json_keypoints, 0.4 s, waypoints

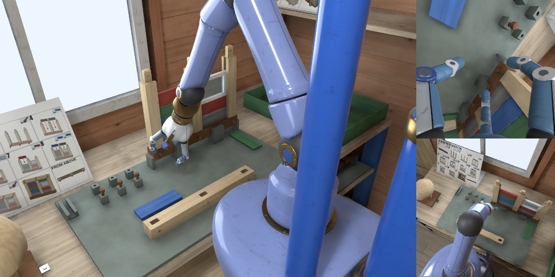R 530 34 910, 40 9 -91, 92 0 40, 79, tips 0 -47 146, 41 24 146, -41 23 146. Base. Camera -272 500 1519, 67 -52 -53, -63 -78 -3
{"arm": {"points": [482.0, 23.2, 1019.3, 484.6, 33.7, 890.0, 574.9, 33.8, 929.4], "thumb": [0.0, -47.5, 146.4], "index": [41.0, 23.6, 146.4], "middle": [-40.8, 23.5, 146.3]}, "base": [0.0, 0.0, 0.000]}

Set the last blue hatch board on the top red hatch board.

{"arm": {"points": [467.4, 136.7, 950.4, 417.9, 136.4, 830.4, 516.9, 135.8, 830.4], "thumb": [0.0, -47.9, 146.1], "index": [40.6, 24.3, 146.4], "middle": [-41.2, 23.8, 146.2]}}
